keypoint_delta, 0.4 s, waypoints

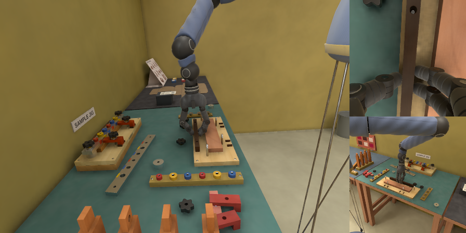R 59 383 795, 3 100 -1, 100 -3 -6, 16, tips 0 -20 177, 15 19 178, -15 19 178. Camera 426, -3 36 93, 100 9 0

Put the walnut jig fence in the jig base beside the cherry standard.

R500498500492501501509501500t500495499i500505499m500505499
